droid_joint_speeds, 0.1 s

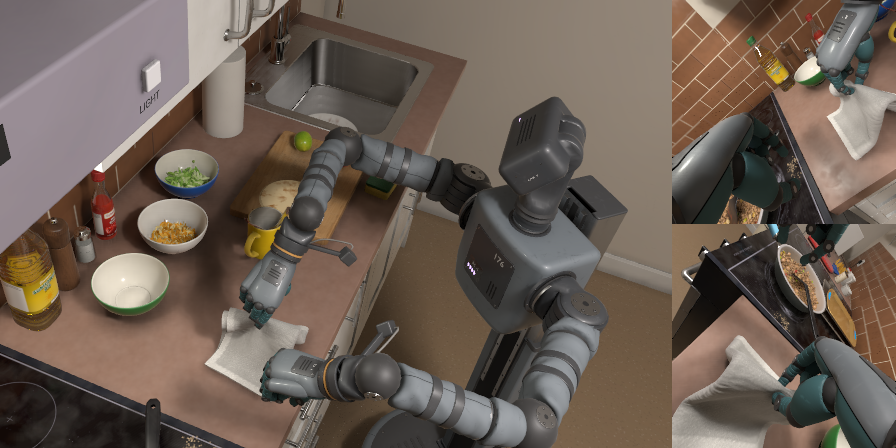R joints 103 37 -92 91 82 -60 10, 545 -83 109, 15 -15 -98, 71 70 0, 0, tips 15 37 123, 16 57 124, 7 45 63, -10 43 56, -22 42 51. L joints 95 38 -72 69 102 -64 -20, 584 113 173, 13 -17 -98, -63 75 -21, 17, tips 15 -24 124, 15 -70 125, 6 -43 74, -10 -40 66, -21 -39 60. Torso joints 700. Camera 868 664 1116, -38 -63 -68, -90 41 12

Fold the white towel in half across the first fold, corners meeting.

[0.37, 0.15, 0.01, 0.08, 0.34, -0.22, -0.10, 1.00, 0.000, 0.015, 0.003, 0.000, -0.012, -0.006, 0.000, 0.000, 0.000, 0.000, 0.000, 0.000, 0.000, 0.000, 0.000, 0.00, 0.00, 0.00, -0.01, 0.00, -0.01, 0.00, 0.82, 0.000, 0.000, 0.000, 0.000, 0.000, 0.000, 0.000, 0.000, 0.000, 0.000, 0.000, 0.000, 0.000, 0.000, 0.000, -0.002]
